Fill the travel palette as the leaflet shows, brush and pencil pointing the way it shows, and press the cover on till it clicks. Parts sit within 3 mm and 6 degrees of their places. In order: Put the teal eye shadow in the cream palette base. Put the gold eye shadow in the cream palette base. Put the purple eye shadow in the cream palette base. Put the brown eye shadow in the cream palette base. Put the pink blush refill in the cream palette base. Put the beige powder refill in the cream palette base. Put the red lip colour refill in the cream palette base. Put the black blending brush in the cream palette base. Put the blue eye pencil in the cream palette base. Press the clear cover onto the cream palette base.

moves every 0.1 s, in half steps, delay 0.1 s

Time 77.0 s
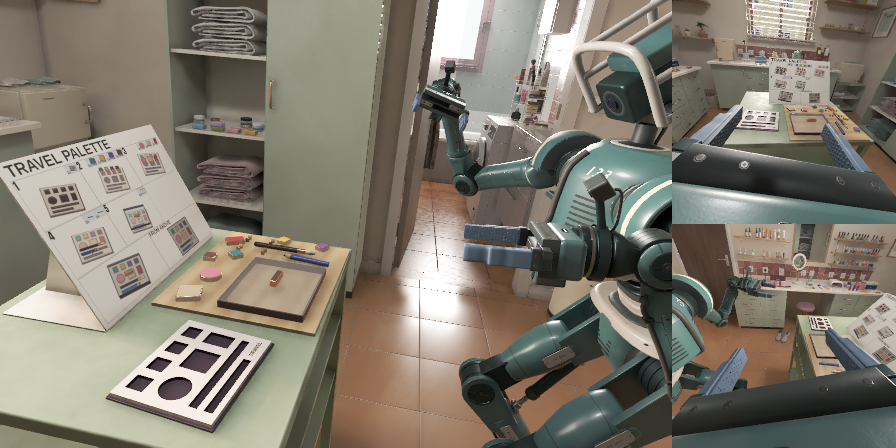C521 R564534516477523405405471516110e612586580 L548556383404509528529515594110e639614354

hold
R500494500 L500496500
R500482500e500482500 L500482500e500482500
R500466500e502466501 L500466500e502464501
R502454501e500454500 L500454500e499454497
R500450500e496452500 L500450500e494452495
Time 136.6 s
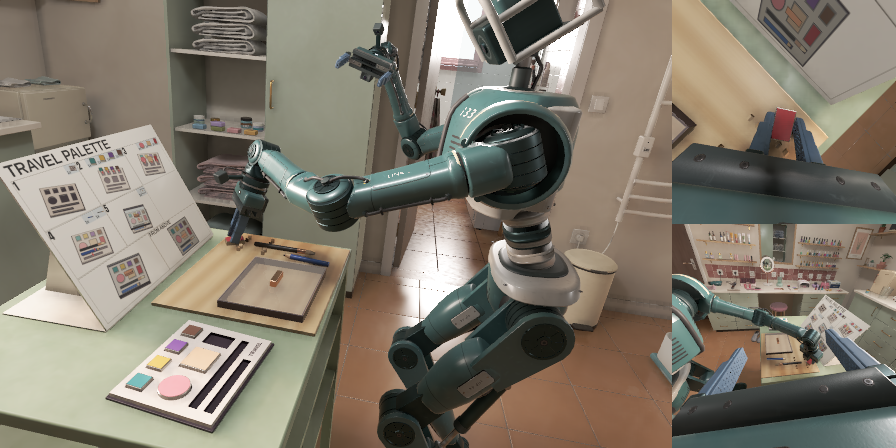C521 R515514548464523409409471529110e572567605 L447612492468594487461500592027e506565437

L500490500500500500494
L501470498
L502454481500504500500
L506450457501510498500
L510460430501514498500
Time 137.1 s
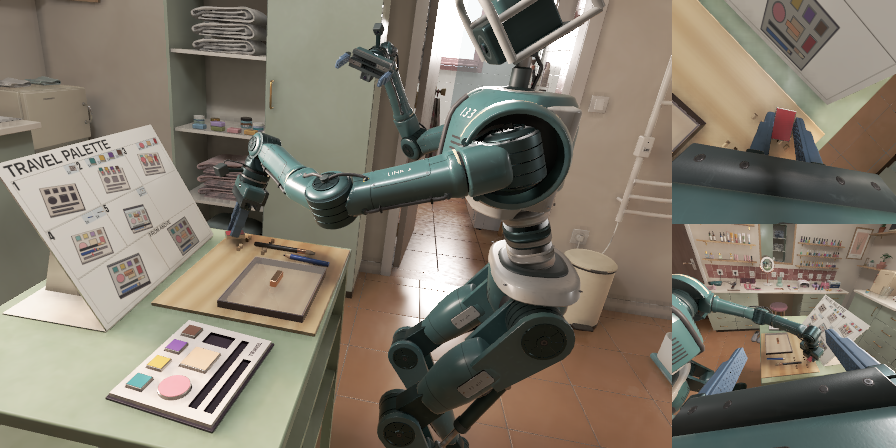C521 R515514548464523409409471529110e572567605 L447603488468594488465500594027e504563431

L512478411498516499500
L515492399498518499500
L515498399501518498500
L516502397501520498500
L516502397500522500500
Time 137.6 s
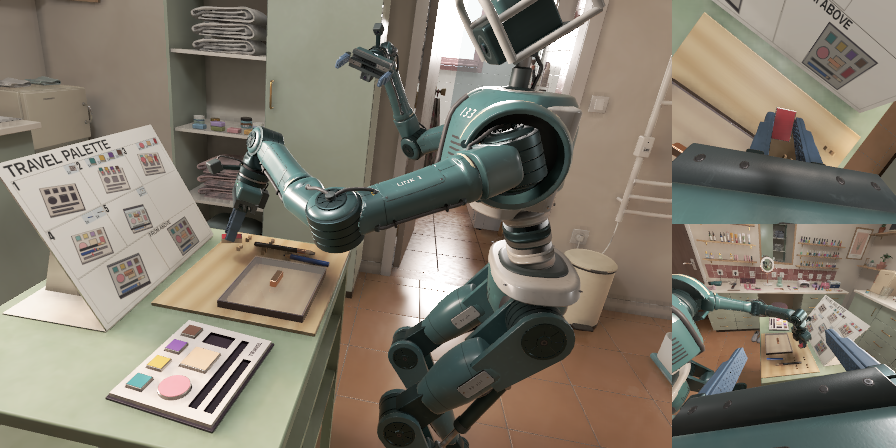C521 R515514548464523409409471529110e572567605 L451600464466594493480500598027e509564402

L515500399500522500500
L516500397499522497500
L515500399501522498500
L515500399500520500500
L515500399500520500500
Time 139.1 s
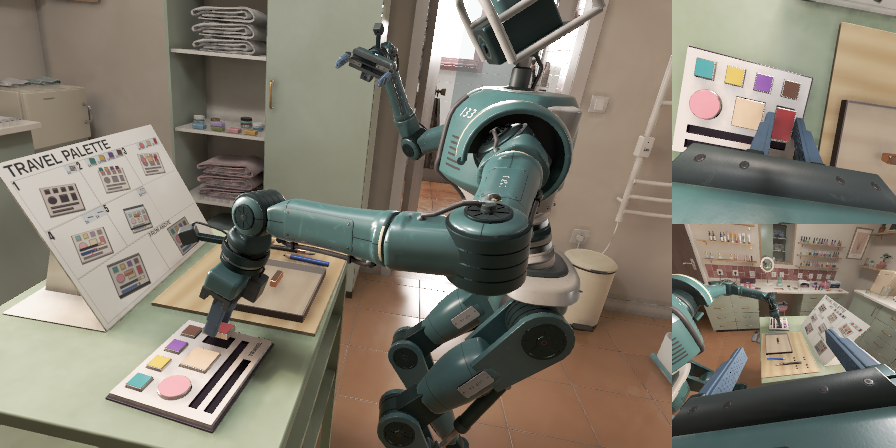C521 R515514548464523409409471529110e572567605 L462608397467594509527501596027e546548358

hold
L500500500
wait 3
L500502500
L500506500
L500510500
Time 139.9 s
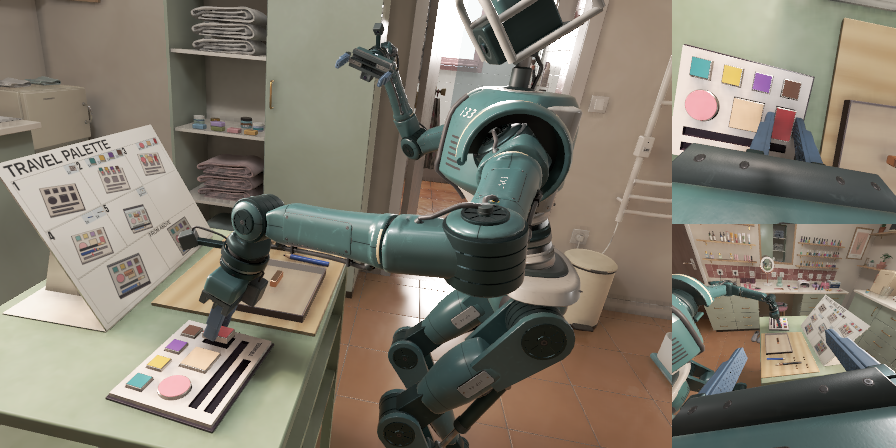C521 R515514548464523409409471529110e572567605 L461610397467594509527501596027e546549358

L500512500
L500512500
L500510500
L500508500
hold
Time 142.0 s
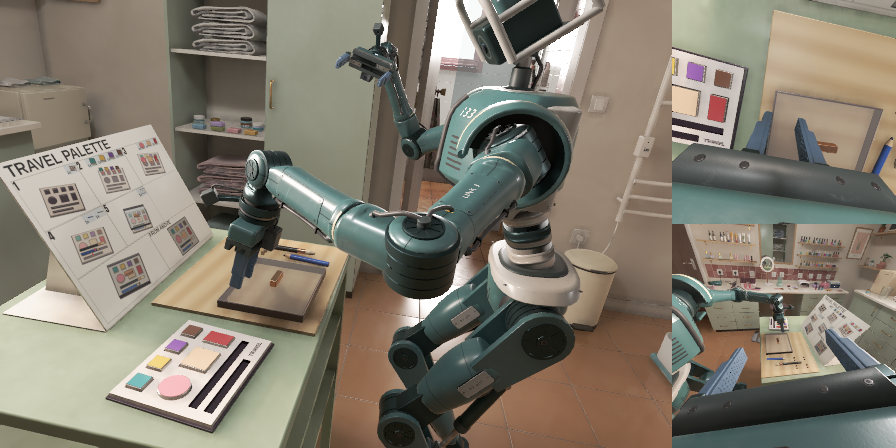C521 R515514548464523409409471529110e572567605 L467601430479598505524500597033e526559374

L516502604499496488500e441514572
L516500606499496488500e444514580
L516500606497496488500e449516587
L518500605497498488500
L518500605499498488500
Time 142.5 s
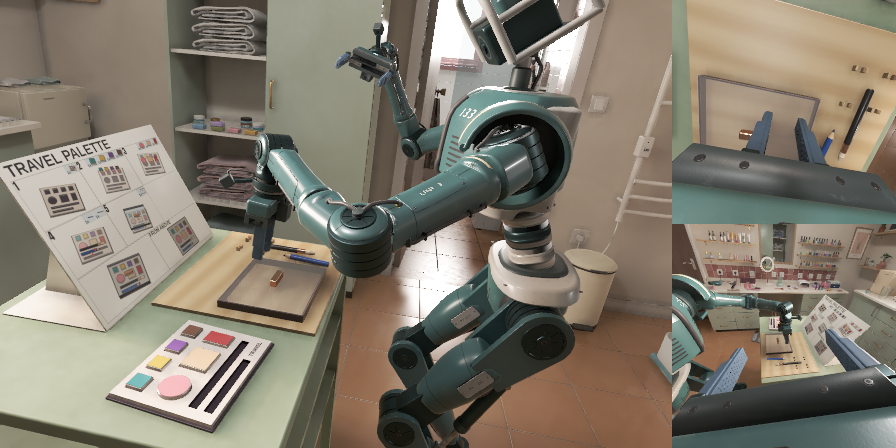C521 R515514548464523409409472529110e572567605 L471601459491600502521500598033e511563397

L518500605499496488500e462488588
L513500592500496491500e471486577
L513504578501498494500e482494569
L508510554500500496500
L505510533
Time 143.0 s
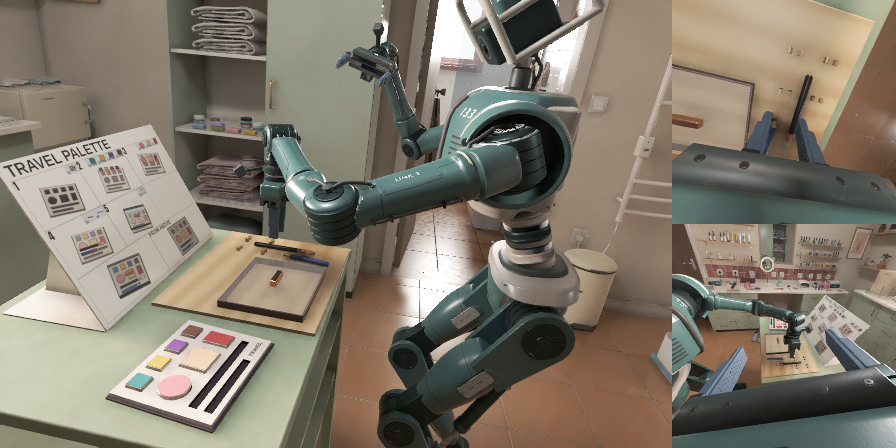C521 R515514548464523409409471529110e572567605 L475602484500600500518500598033e505562418

L502508514
hold
hold
L500500500
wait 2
L504512500500500500491
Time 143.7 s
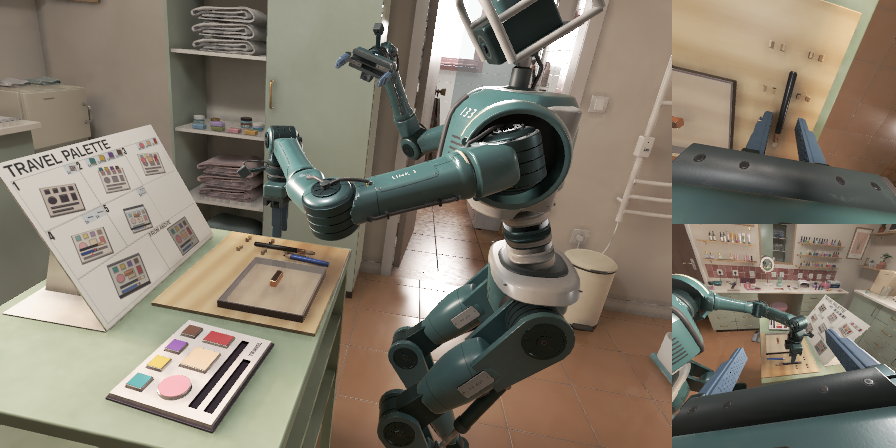C521 R515514548464523409409471529110e572567605 L476603487500600501518499598033e505562419

L510526498
L510532498498500499500
L507534499
L504530500
L501524498
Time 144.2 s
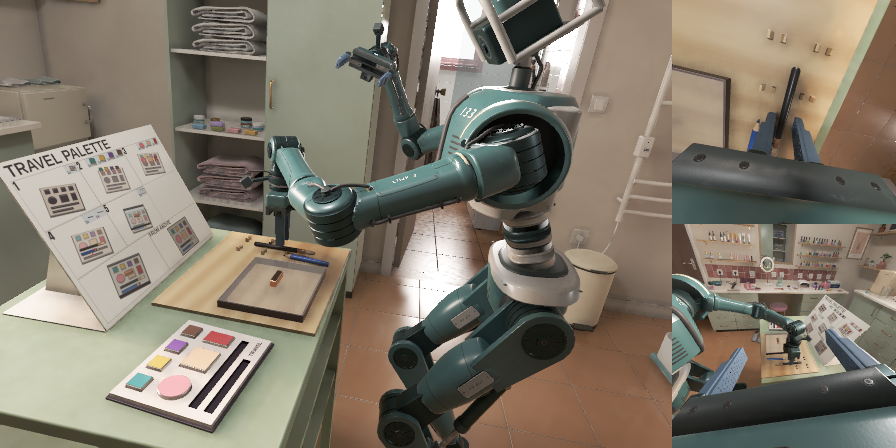C521 R515514548464523409409471529110e572567605 L478611487500600500518500598024e506566418

L500514500
hold
L500500500
hold
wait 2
L500500500500502500484
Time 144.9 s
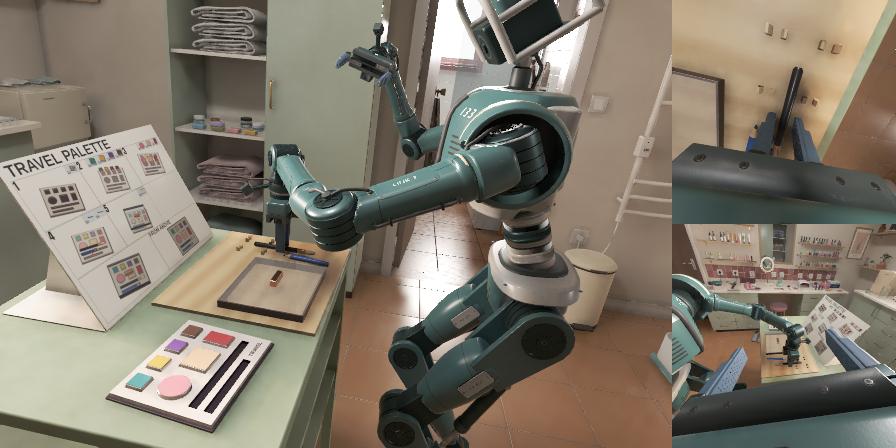C521 R515514548464523409409471529110e572567605 L477613487500600500518500598024e506566418

hold
L500500500500500500500
hold
hold
hold
L500488500500500500497
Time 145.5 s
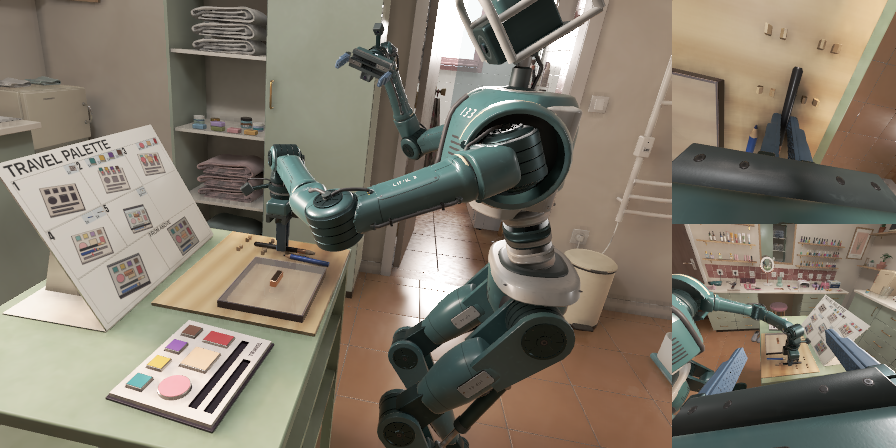C521 R515514548464523409409471529110e572567605 L477613487500600500519500598011e506566418

L501470498500498500497
L499454484500492500504
L494448460500482500500
L491456432500474500500e501468439
L490476410500470500500e510470421
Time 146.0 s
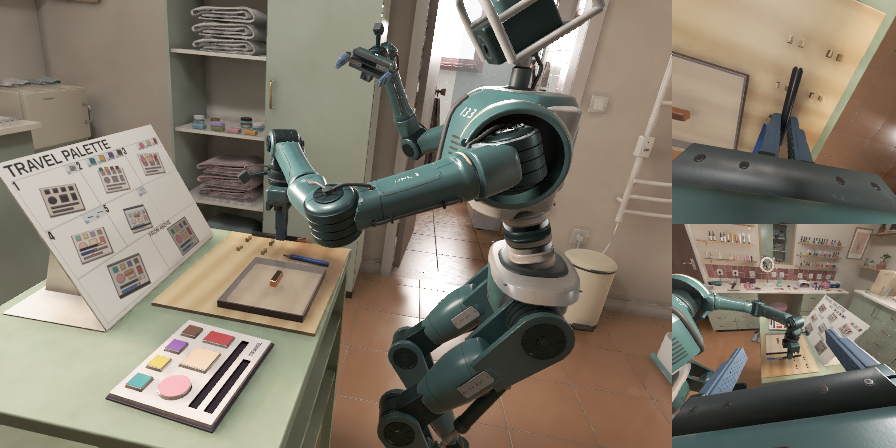C521 R515514548464523409409471529110e572567605 L476602476499600500504500600011e506561410

L490490401500466500500
L490498401498464499500
L491500404498466499500
L491500404498464499500
L491500408500464500500
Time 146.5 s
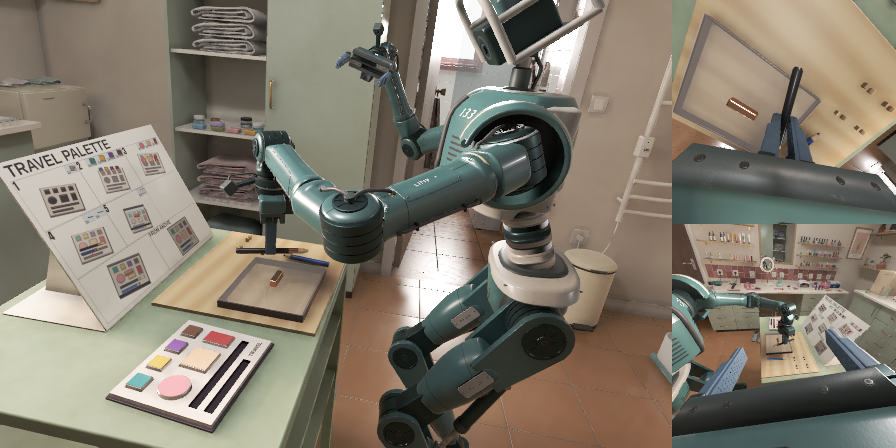C521 R515514548464523409409471529110e572567605 L474601451500600500473500596011e514558389

L491500413500464500500
L492500411500464500500
L492500411498464499500
L492500411498464499500
L492500411500462500500
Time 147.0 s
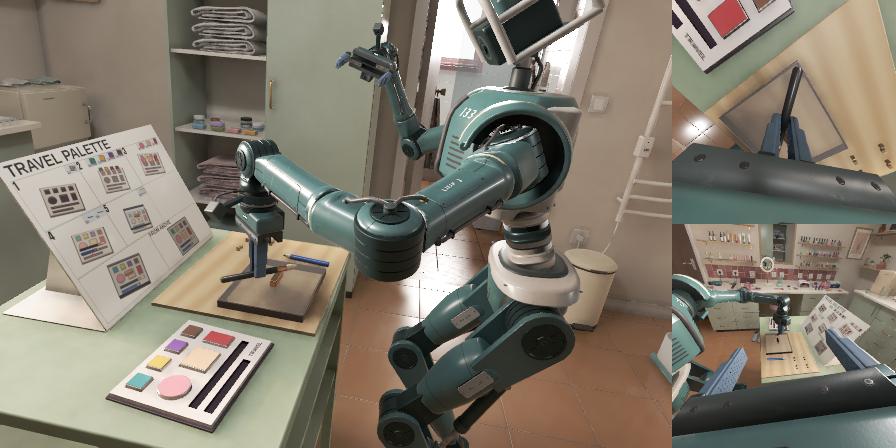C521 R515514548464523409409471529110e572567605 L472601426500600500442500581011e525555374

L492502411500464500500
L492500411498464499500
L491500408498464499500
L492500406499464502500
L491500404499464502500
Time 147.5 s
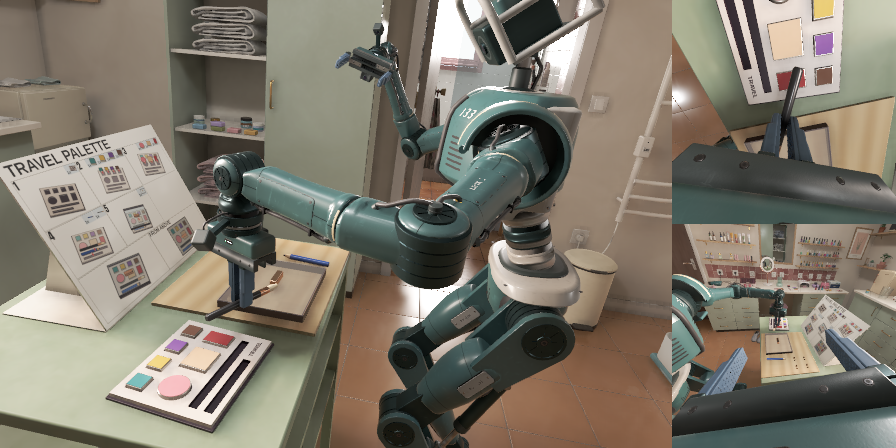C521 R515514548464523409409471529110e572567605 L469601398500600500415500553011e535551364

L490502401500466500500
L492510406500468500500
L494522421500472500500
L496532441498480499500
L497536472497488501500
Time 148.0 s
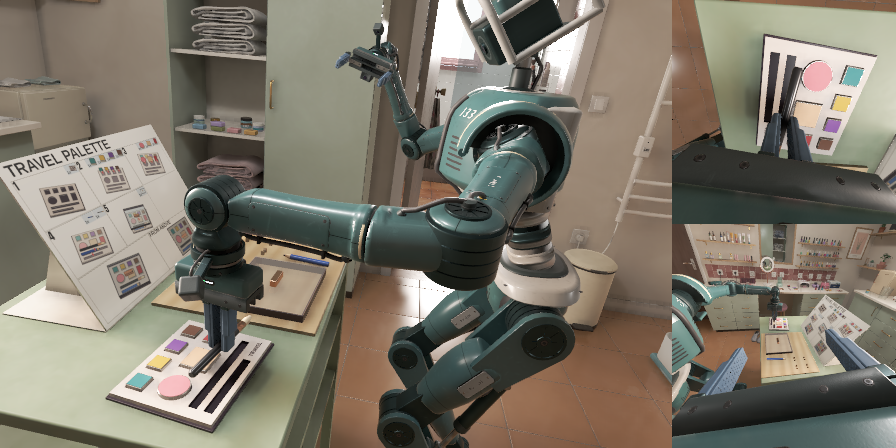C521 R515514548464523409409471529110e572567605 L468606378500600500405500531011e541549361

L500530491497494501500
L501518498
L500510500
hold
L502500501502500501500
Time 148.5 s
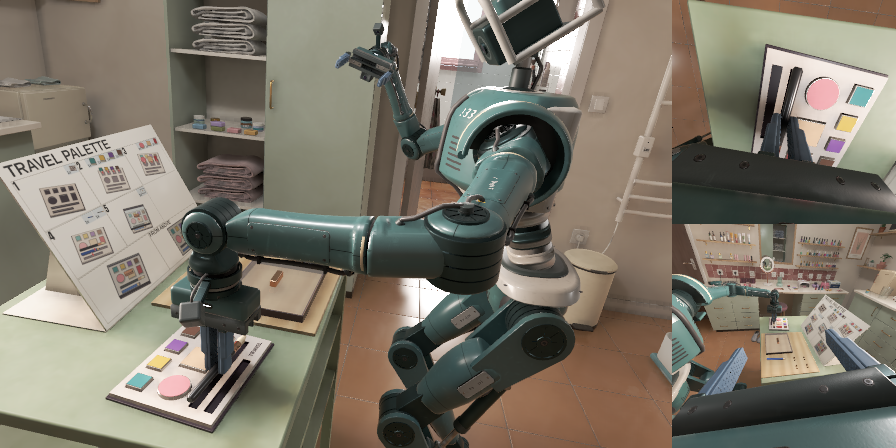C521 R515514548464523409409471529110e572567605 L468610377500600499404500528011e541550361

hold
hold
hold
L499500502
L498502504500498500500
L499506506
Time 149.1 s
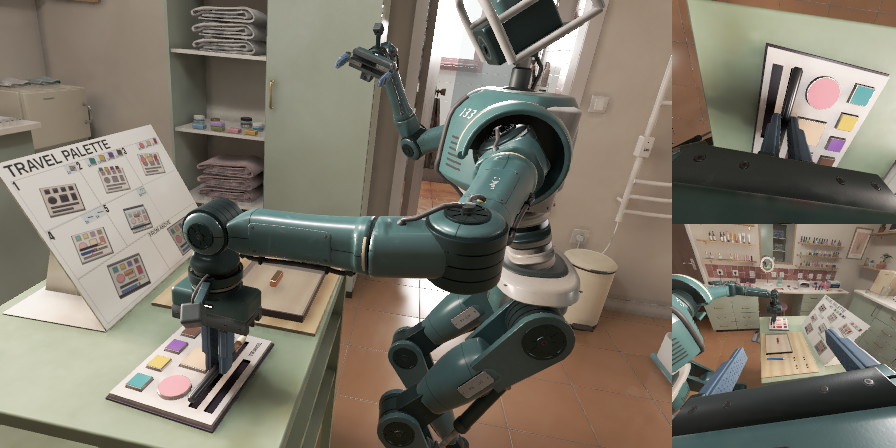C521 R515514548464523409409471529110e572567605 L468610377500600500404500528011e541550361

L502510505
L503510503500498500500
L501510503
L500510500
hold
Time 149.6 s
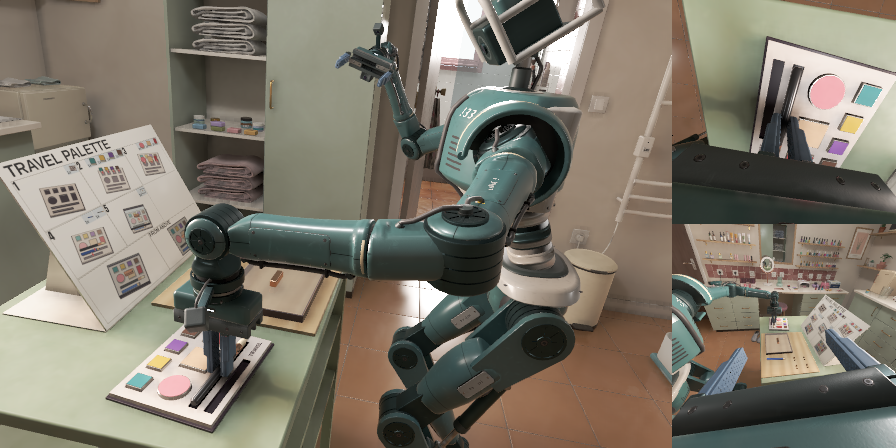C521 R515514548464523409409471529110e572567605 L468613378500600500404500527011e541550361

L500502500
hold
hold
L500500500500500500510
L500500500500500500504
L500496500
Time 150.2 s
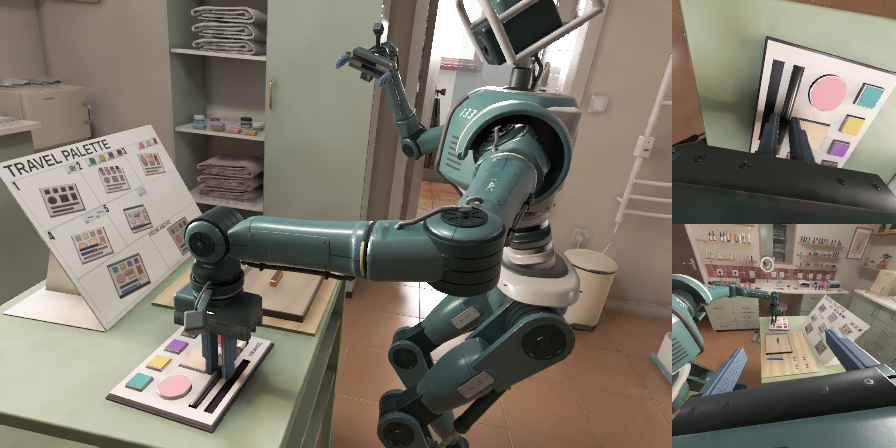C521 R515514548464523409409471529110e572567605 L468613378500600500404500527016e541550361

L499480502500502500500
L502462505500506500500
L506450525500516500500
L513448550500528500500
L518464576500538500500
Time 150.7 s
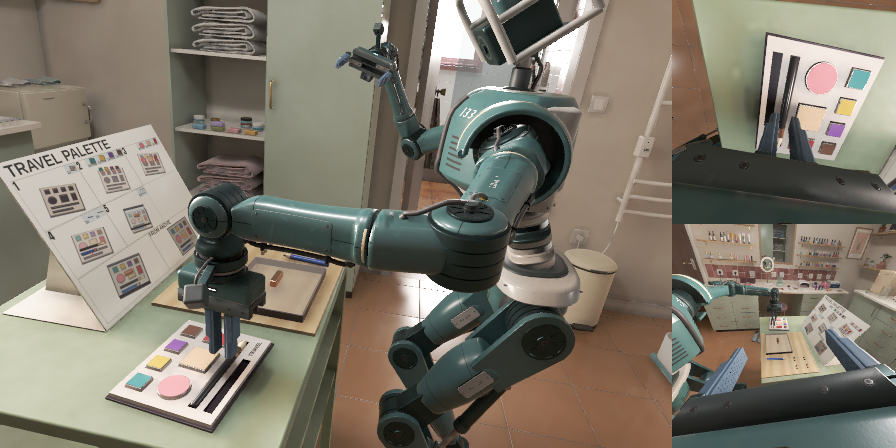C521 R515514548464523409409471529110e572567605 L470602386499600500409499542015e541548360

L522484591501542498500
L525496599501546498500
L527500600500548500500
L527500600500550500500
L525500599501552498500
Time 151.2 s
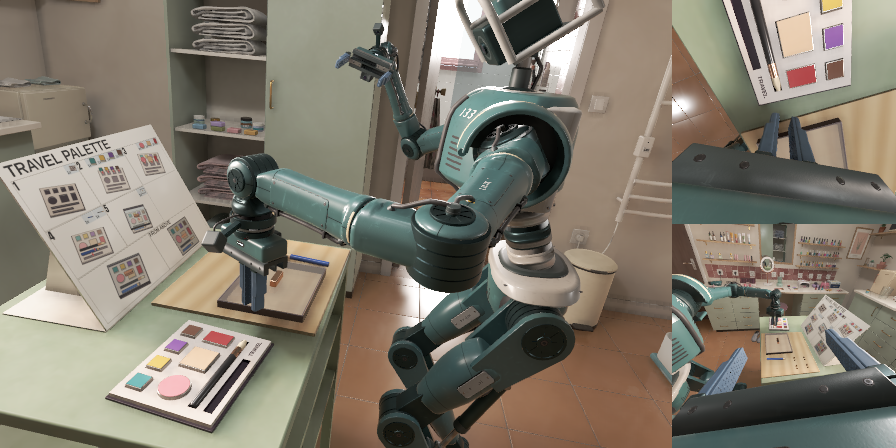C521 R515514548464523409409471529110e572567605 L477601413500600499437500578015e535552365

L525500599501552498500
L525500599501552498500
L526500598500552500500
L525500599502552501500
L523500598503550499500
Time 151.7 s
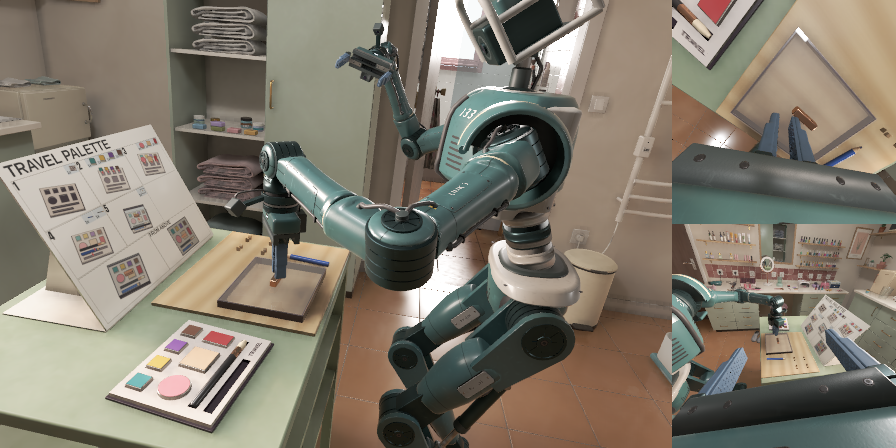C521 R515514548464523409409471529110e572567605 L483601438500600499478501597015e524558376

L525500599501548498500
L525500599500546500500e454510567
L525502595502542501500
L523502585502536501500
L519506570500526500500e470492552
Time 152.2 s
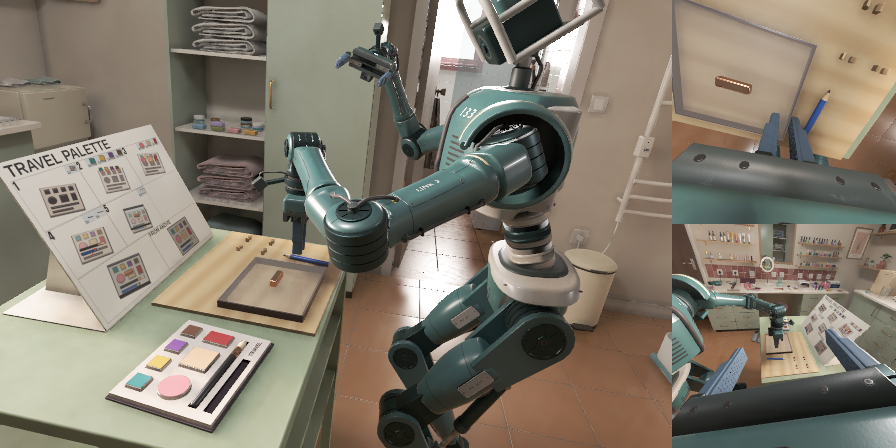C521 R515514548464523409409471529110e572567605 L491602466500600500522501598015e512562394

L513510550500518500500e477486536
L507512527500510500500
L503508512
hold
hold
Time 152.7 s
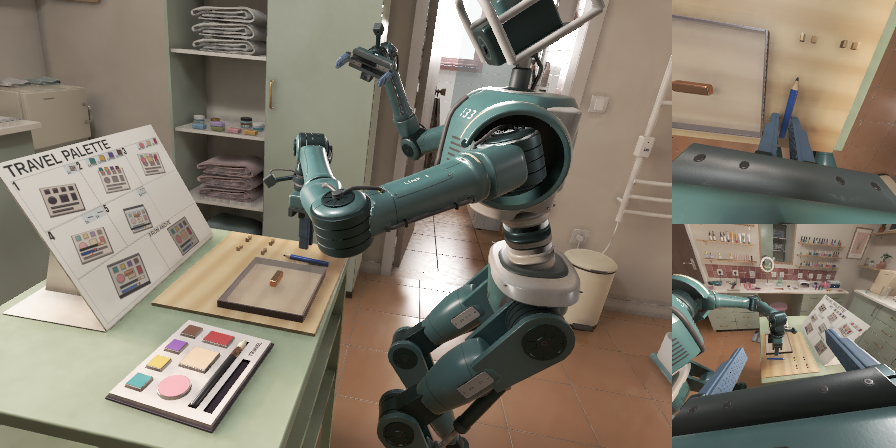C521 R515514548464523409409471529110e572567605 L492604472500600499528501596015e509560400

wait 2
L500514504503500499509
L502526510
L502532510
L501532507
L500530504
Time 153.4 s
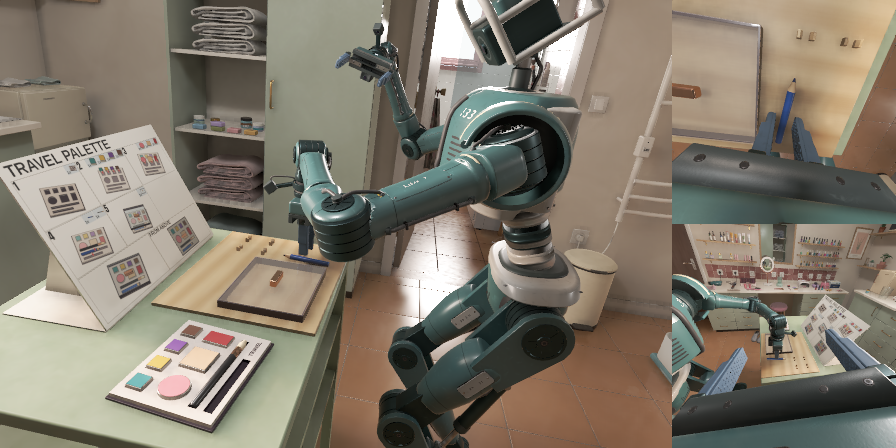C521 R515514548464523409409471529110e572567605 L492610474500600500528500596024e510563401

L500524500
L500514500
hold
L500500500
hold
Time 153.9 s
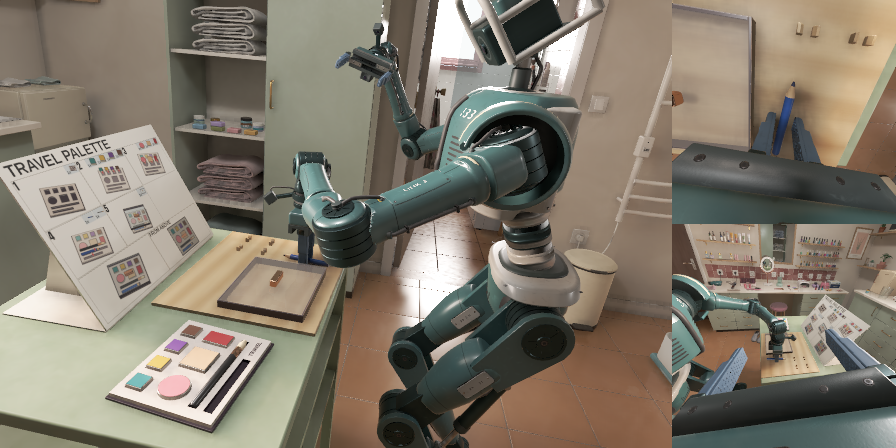C521 R515514548464523409409471529110e572567605 L492614474500600500528500596024e510565401

hold
L500500500500498500484
hold
hold
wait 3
L500488500500502500497
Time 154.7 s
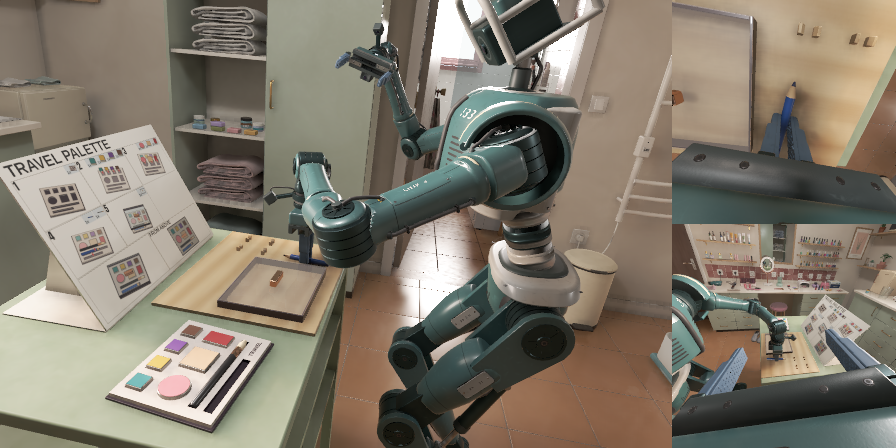C521 R515514548464523409409471529110e572567605 L492614474500600500527500596011e510565401

L501468498500502500497
L497454483500510500504
L491448456500520500500
L484456433500528500500
L483478416501534498500
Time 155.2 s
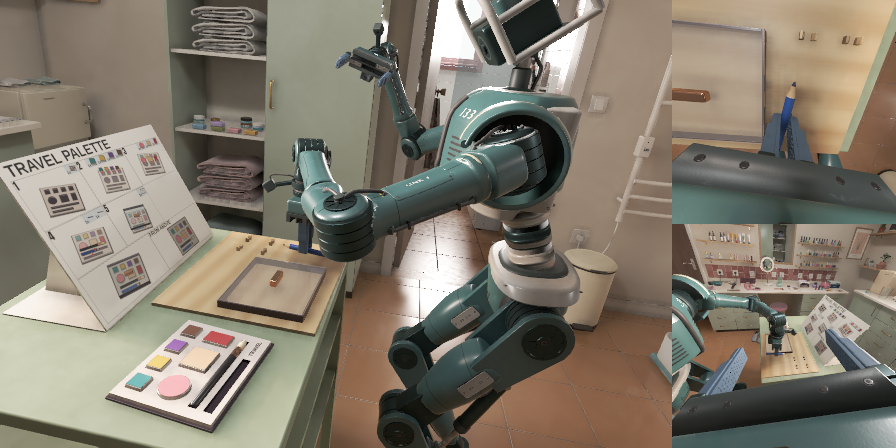C521 R515514548464523409409471529110e572567605 L490602465500600500541500591011e511559394

L482490408501538498500
L482498408500538500500
L482500413500538500500
L485500416500536500500
L484500418500536500500
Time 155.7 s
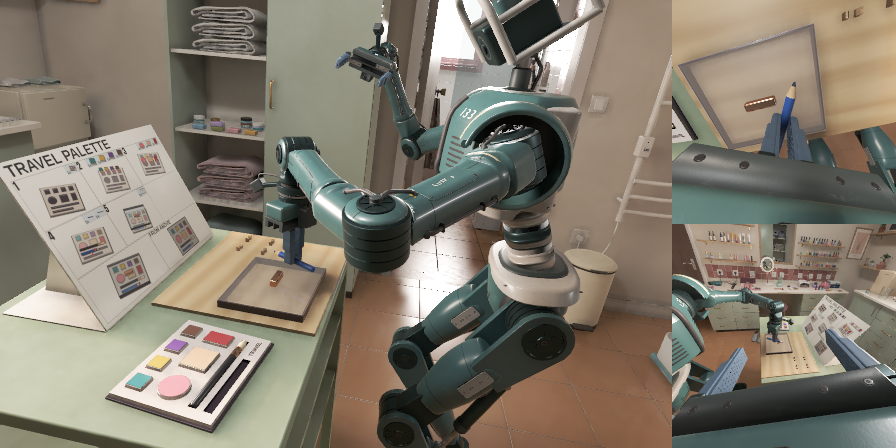C521 R515514548464523409409471529110e572567605 L486601441500600501570499571011e523553375

L485500421500538500500
L484500420500538500500
L485500423500536500500
L485500423500538500500
L485500423499538502500
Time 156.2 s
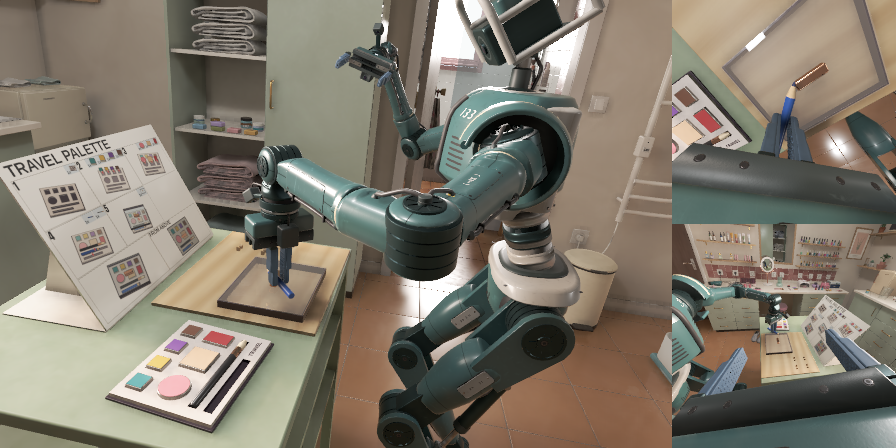C521 R515514548464523409409471529110e572567605 L482601419501600501591499542011e534549365

L485500421499536502500
L484500420500536500500
L483500417500538500500
L483502416500538500500
L483502411500538500500
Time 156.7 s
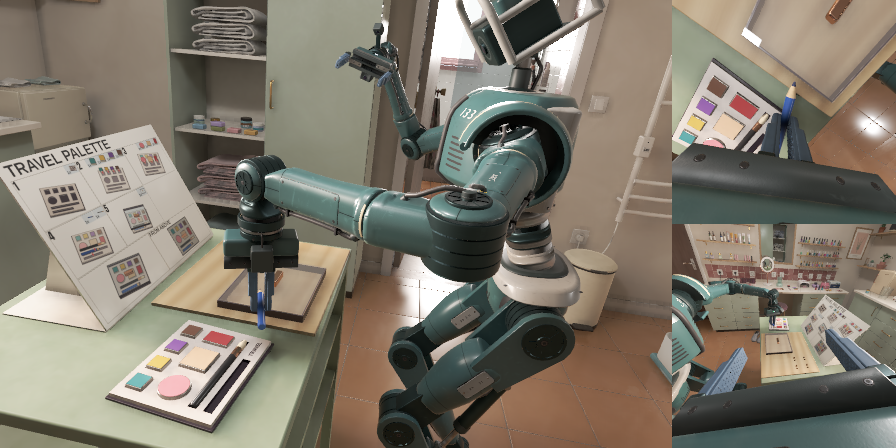C521 R515514548464523409409471529110e572567605 L477601396500600500600500508011e543545359

L482502408500538500500
L483508411500536500500
L485520421499532502500
L489530442499524502500
L495536472498516499500
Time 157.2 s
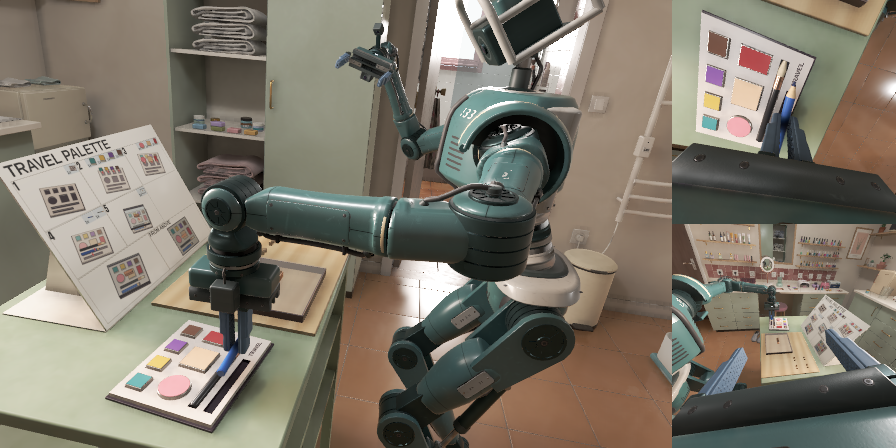C521 R515514548464523409409471529110e572567605 L473604375500600500598500479011e546544357

L497532492498508499500
L498520499
L500510500
hold
hold
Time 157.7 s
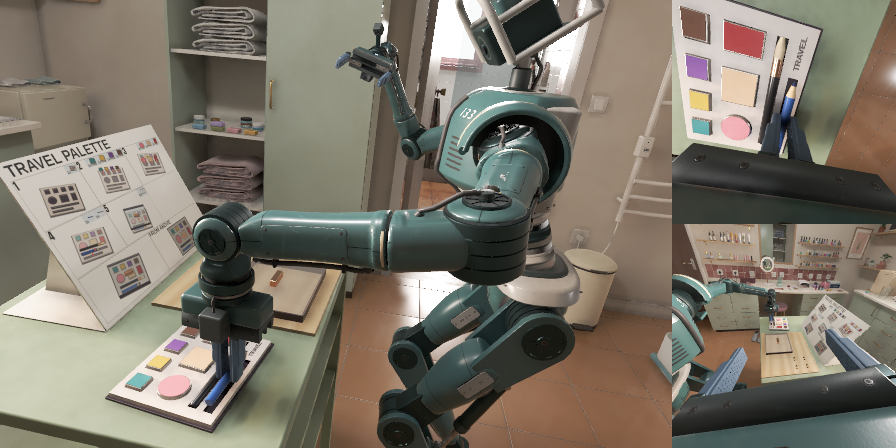C521 R515514548464523409409471529110e572567605 L473610373500600500596499474011e545545358

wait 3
L500502500502502501500
L500506500
L500508500
L499510502
L499510502500502500500
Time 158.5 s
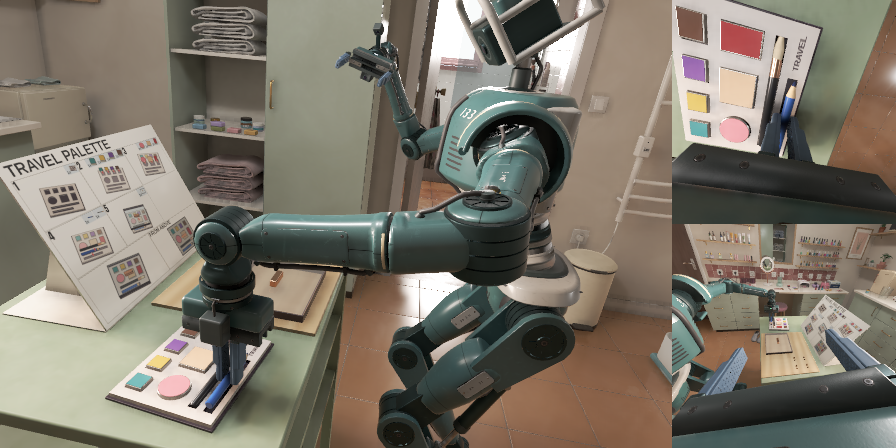C521 R515514548464523409409471529110e572567605 L473612373500600500596500473011e545545358

L500510500
L500506500
hold
hold
L500500500
L500502500500500500510
